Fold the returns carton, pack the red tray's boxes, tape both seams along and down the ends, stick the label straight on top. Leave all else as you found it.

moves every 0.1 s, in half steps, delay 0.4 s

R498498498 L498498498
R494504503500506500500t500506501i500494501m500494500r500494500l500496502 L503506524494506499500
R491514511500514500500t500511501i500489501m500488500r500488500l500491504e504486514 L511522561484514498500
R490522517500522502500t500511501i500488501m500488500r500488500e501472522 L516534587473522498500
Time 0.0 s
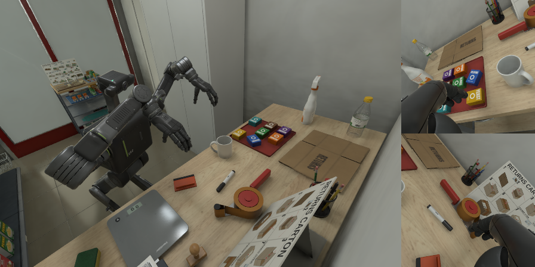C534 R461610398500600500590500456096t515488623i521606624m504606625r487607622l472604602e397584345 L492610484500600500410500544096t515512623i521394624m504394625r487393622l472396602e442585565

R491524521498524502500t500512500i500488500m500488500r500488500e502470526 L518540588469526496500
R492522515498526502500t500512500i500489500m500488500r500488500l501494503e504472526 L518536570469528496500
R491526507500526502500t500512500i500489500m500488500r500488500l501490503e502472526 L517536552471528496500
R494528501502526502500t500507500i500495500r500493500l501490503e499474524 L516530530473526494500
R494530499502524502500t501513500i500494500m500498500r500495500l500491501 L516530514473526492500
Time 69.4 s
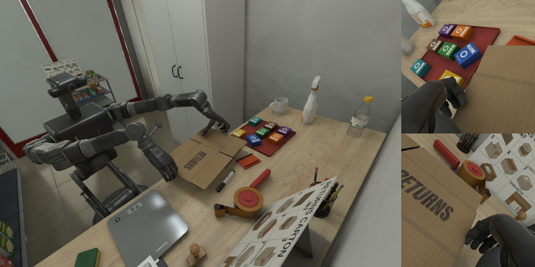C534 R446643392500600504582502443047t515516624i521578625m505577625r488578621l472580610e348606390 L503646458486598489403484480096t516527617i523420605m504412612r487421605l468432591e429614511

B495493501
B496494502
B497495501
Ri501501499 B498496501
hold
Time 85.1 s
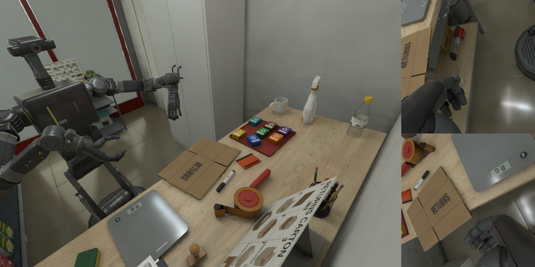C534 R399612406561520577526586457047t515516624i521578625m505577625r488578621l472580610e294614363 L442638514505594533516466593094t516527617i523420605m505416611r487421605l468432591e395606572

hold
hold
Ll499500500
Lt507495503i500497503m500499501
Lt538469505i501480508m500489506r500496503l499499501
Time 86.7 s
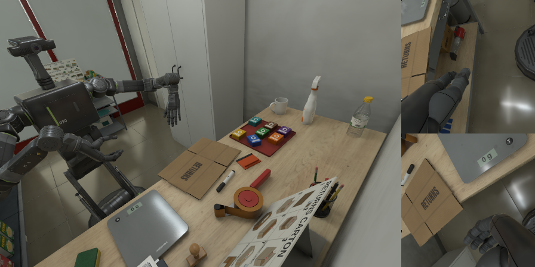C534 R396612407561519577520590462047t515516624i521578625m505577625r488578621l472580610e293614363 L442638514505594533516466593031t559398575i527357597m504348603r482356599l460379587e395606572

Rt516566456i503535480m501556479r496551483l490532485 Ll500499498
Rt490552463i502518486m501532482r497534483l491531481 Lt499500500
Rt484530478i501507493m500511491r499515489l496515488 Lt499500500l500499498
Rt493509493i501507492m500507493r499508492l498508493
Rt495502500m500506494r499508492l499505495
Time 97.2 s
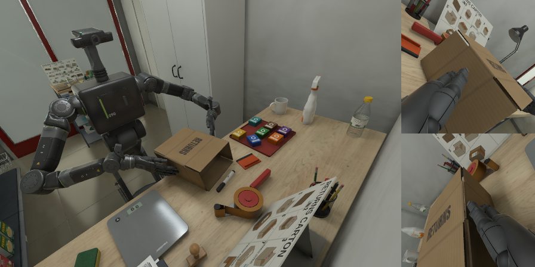C534 R441635414568503573568533435030t556604574i527643597m504653603r482645597l460623585e315632381 L478642465417516447445490583030t555396574i527356597m504346602r482355598l460377585e458628572

hold
hold
hold
hold
L500498498
R500500498 L501500496
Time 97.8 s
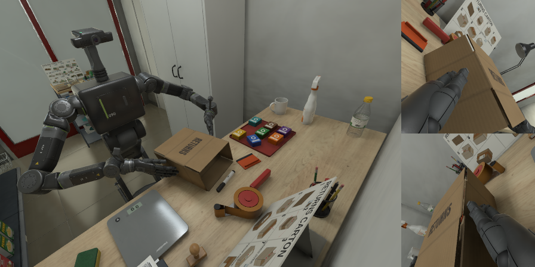C534 R440637414567502574571527435030t556604574i527643597m504653603r482645597l460623585e314632381 L478639463419505441441482579030t555396574i527356597m504346602r482355598l460377585e456628574

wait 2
L498498498
hold
R498500498498500498500 L498496498500498502500
R496504499495498493500 L497490496500492514500
R494510499492498489500 L497486492499488524500
R494508499495498491500 L497488492499490522500
hold
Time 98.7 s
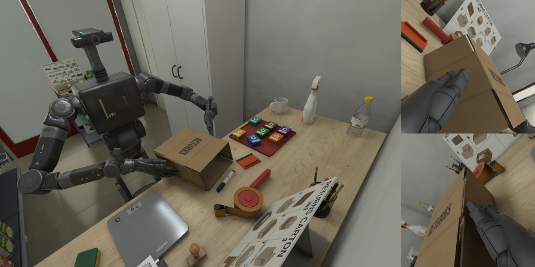C534 R440637414567502574571527435030t556604574i527643597m504653603r482645597l460623585e314632381 L478640463419505441441482579030t555396574i527356597m504346602r482355598l460377585e457628573

L498496498500498502500
hold
hold
R498500498
R502498500500498500500 L490500487500498500500
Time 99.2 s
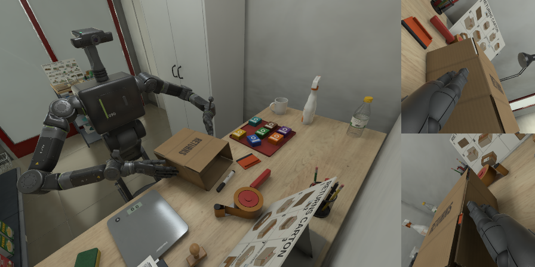C534 R440638414566501575573521435030t556604574i527643597m504653603r482645597l460623585e313632381 L478637462423495436439475575030t555396574i527356597m504346602r482355598l460377585e455628575

R508496501500496500500 L473502465500496500500
R515494504500496500500 L465502454500496500500
R515496508 L470500462
R512496512m500500499 L481498478
R508496517i500498503 L484496488m499504504
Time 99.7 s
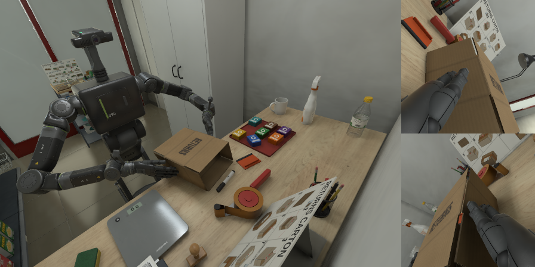C534 R440638414565501576574521436030t556604574i527643597m504653603r482645597l460623585e314631381 L476637460424495435438475574030t555396574i527356597m504346602r482355598l460377585e455629574

R504486516m499497503 L487486494m498505506r500503504
R504468514 L489468495m498506507
R503440510507492505500i499496505m499496504 L493442493503508510500m499505506r500504505
R507414507516494516500i499496505m500496505 L499416490511508521500m500506507r500503503
R511400505524494525500m500495505r501500500e534426451 L502402488518508530500m501507508e557412502
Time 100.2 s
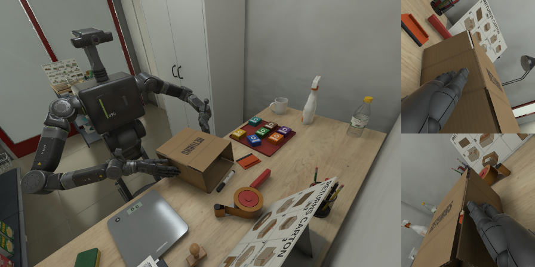C534 R442638414567503574572521434033t556604574i527647593m505657598r482645597l460623585e316633382 L473637455427496432435475572032t555396574i527356597m505342596r482353595l460377585e455629574

R513402506526496529500i500496504m501495504e540422454 L506402487523508533500m501507509r501503503e556408496
R513410506526496529500i500497503 L508412487523510533500m502508509e549420487
R513420506528496528500i500497503m501496503 L508422485523512533500m502508510e542440480
R515428506528496530500m500496503 L510430483521512533500
R515434504528498530500m500495504 L512434482523512535500m502509511
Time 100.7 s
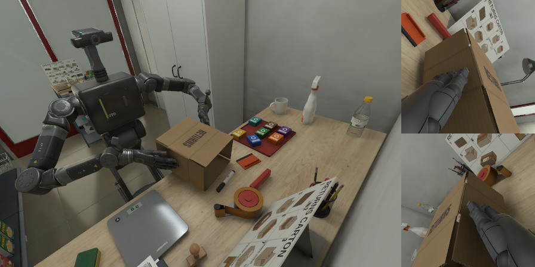C534 R444618413568504574566541437031t556604574i527644597m504656598r482646596l460623585e320623375 L475618453428492432442454567032t555396574i527356597m503342596r482355597l460377585e465612575

R515440504528498528500m500494506 L514440482523512535500
R514446502530500528500m500494507r500498502 L513444480523512535500m502511513
R516450500530500526500i499496504m500493508r500497503 L515452478521512533500m502512513
R516456498532502526500 L515458474523512533500m502513514
R518462498532502526500m501493509r500496504 L514462472523512533500m502514515r500499499
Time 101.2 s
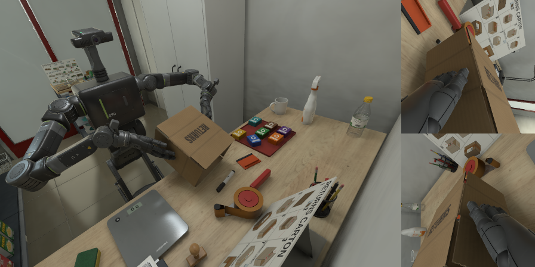C534 R447604411569506572551566445031t556604574i527644596m504656596r483647595l460623585e329609369 L480604450427488433458430558032t555396574i527356597m504343597r483356599l460377585e474599570

R518468496532502526500i500496504m501493509 L514466468523512535500m502514515
R518474496534502526500i500497504m501493509 L514474468521512535500r500498498
R518478496534502524500m501492509r500496504 L513478466521512535500m501513513
R517484494536502523500 L511484466523510533500m500512512
R519488493535502521500i499497503m500492510r500496504 L511490464523510533500
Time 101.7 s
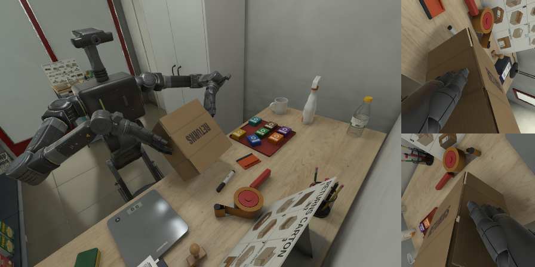C534 R451596408572508569529587460030t556604574i527643597m504655598r482645596l460623585e338600368 L486595445428485433480411542031t555396574i527356597m505345600r483356599l460377585e481604556

R521498491535502521500i499498503m500492510r500496504e533494507 L511500464523510535500m499513513
R521508491535502521500 L511508464521508535500
R523518489535502521500i499498502m501490511 L509516464521506535500m499514513
R523524489537502521500i499495505m501490512r500497504 L509520464523504535500
R524524487537502521500i499495505m501489512 L511522464523504535500m500514513e507494434
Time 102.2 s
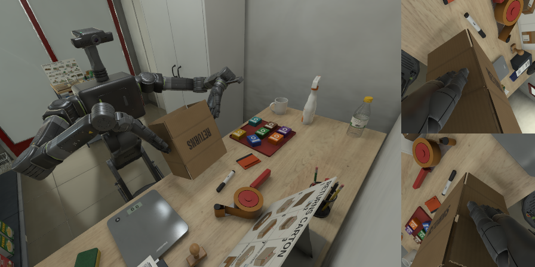C534 R454593403573509567505598481030t556604574i527643598m504655599r483644597l460623585e346595369 L492594439428484433504402520030t555396574i527356597m505345601r483355597l460377585e487605538

R526524486537502521500i500500499m501491510 L511522462523502535500m500515514
R523520491532502514500i500502497m500490510r499497504 L506518469516500530500m501515514
Ri500504495 L497508478
Ri500503495m499492508r499499501
R506492515509502493500i500504494 Lm500515515
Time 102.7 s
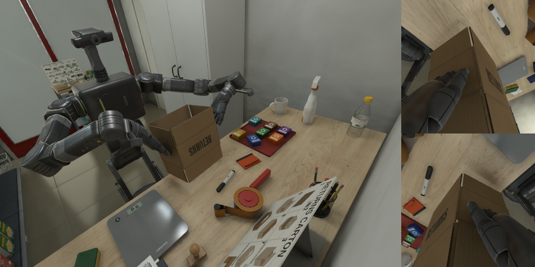C534 R458599398573510567482598505027t556604574i526638603m505652603r483643599l460623585e354595371 L497599432430484431526404495030t555396574i527356597m504346601r483355597l460377585e489602523

Rm500492507r499500500
Rm500492507
R508496511i501503496m500492507 Lm499517516
R508496511507502491500m500492507r500500501
Rm500493506
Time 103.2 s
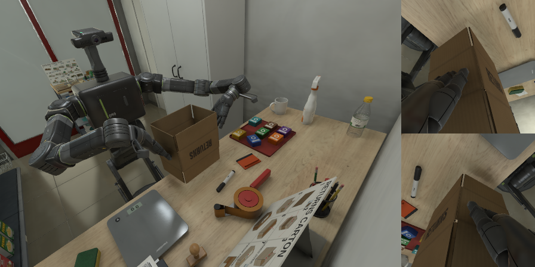C534 R460601396572510568476596511028t556604574i526641601m504653603r482644599l460623585e356595372 L498601431430485430531406489031t555396574i527356597m505345600r483355597l460377585e489602520

R506494511m500494505r501500500
Rm500494505
Rm500496503
Rm500495504r501500500
Ri500503496m500497502r500499501
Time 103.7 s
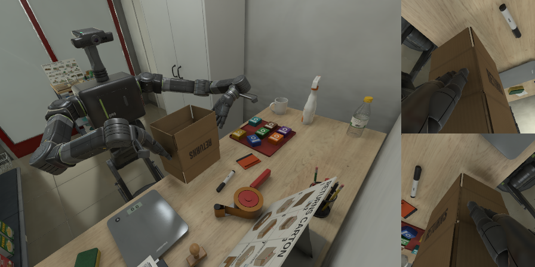C534 R460601396572510568476597511029t556604574i526641600m504654602r482645598l460623585e357595373 L498601431430485430531406489030t555396574i527356597m504346602r483355597l460377585e489602520

Rm500496502 L489494491493498507500
Ri500502496m499498501r500497503 B501499500
Ri500501497m499497501r500497504 B502498500
Ri500501497m499497502r500496505 Lm500513512 B503497500
Ri500500498m500495504r500495506 B504497500
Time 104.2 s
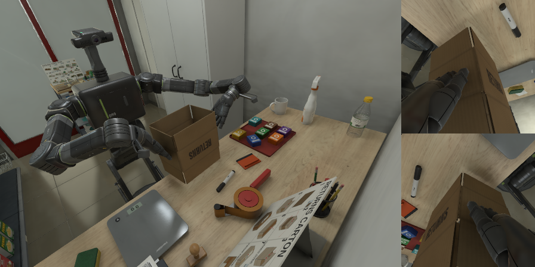C534 R460601396572510568477597511031t556604574i527643598m505657598r482647595l460623585e357595373 L498601431430484430531406490029t555396574i527356597m504348603r483355597l460377585e489602520

Ri500497501m500495506r500493508 Lm500512511 B505497500
Ri500500497m500494507 Lm500511510 B505496500
Ri500499498m500494508r500493508 B505496500
Ri501502495r501492509 Lm500510510 B506495500
Ri501500499m500493509 Lm500510509 B507495500
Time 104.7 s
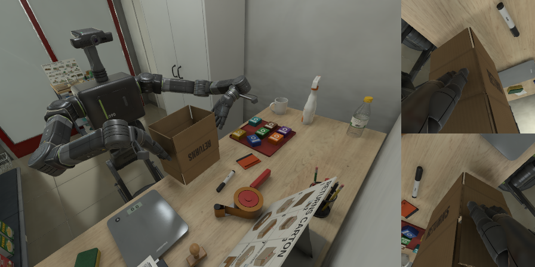C534 R460601394572509568477597512032t556604574i527645595m504657595r482648593l460623585e357595370 L498601428430484430531406490029t555396574i527356597m504349604r483355597l460377585e489602517

Rm500492510r501492509 B507494500
Ri500498502 Lm500511510 B508494500
Ri500498503m500492511 B508494500
Ri500498504m500492511 Lm500511510 B509494500
Ri500498504r500494506 B508493500
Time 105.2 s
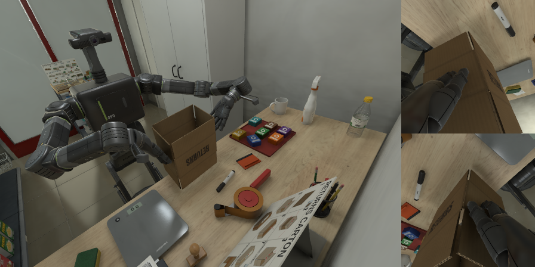C534 R460601390572509568477597512033t556604574i527646590m504657596r483645597l460623585e357595366 L499601424430484430531406490030t555396574i527356597m504347602r483355597l460377585e489602513

Ri500498504m500490511r499494506 B509493501
Ri499498504m500489512 Lm500512512 B509493501
Ri499497504m500488513r499496504 Lm500511512 B509493500
Lm500513513 B509493500
Ri500497504m501488513 Lm500513514 B509493500
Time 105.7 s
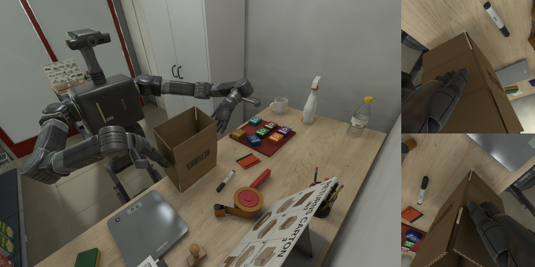C534 R461601385572509568477597512032t556604574i527645593m504656598r483643599l460623585e357595361 L499601419430484430531406490030t555396574i527356597m504346600r483355597l460377585e489602508

Ri500497504r500498502 B509493500
Ri499495506 L489494491m500515515 B509493500
Ri499497505m501488512r500499501 Lm501515515 B509493500
Ri499497504 Lm501516516 B508493500
Ri499498502r500499501 Lm501515515 B508494500
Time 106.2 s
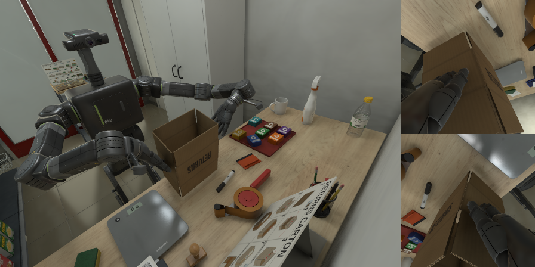C534 R461601379572509568477597511030t556604574i527643597m504655601r482642600l460623585e358595355 L500601413430485430531406489031t555396574i527356597m504344599r483355597l460377585e490602502

Ri499498502r500500501 B507494500
Rm500488511r500500501 B507495500
Rr500499501 B506495500
Ri500501498r500499500 Lm501515515 B506496500
Ri500502498 B506496500
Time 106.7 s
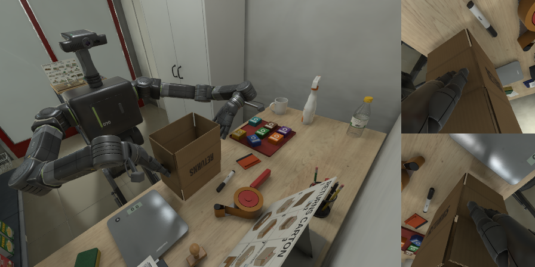C534 R461601373572510568477597511028t556604574i526640601m505654602r482644599l460623585e358595350 L500601408430485430531406489031t555396574i527356597m504345600r483355597l460377585e490602497

Ri500503497 Lm500517516 B505496500
Ri500503496 B504496500
Ri500502497 B503497500
Ri500501497r500501498 Lm499516515 B503498500
Ri500502496m499488512 Lm499516514
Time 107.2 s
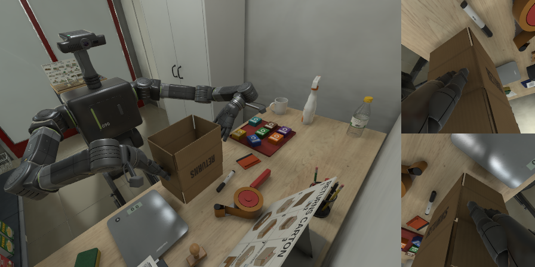C534 R462601370572510569476597511029t556604574i526642599m505653602r482643600l460623585e359595346 L500601404430485430531406489030t555396574i527356597m505346601r483355597l460377585e491602493

Ri500502496r500501497 B502499500
Ri500502495r500501497
Ri500503494r500501496
Ri500502495r500501496 Lm500515513
Ri500501499r501500498
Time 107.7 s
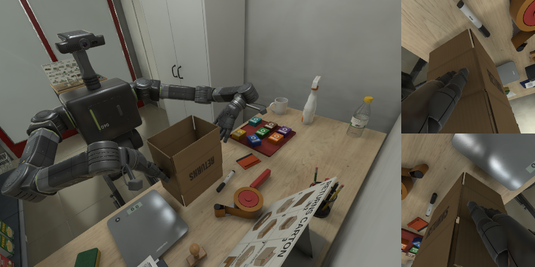C534 R462601368572510569476597511029t556604574i526642599m505654601r482644599l460623585e359595344 L500601403430485430531405489029t555396574i527356597m504348603r483355597l460377585e491602492

Ri500498503m500485515r500501499
Rm500484516r500501501
Ri500499502m500483517
Ri501501499r500498503 Lm501513512
Ri501501500m499482518r500498503
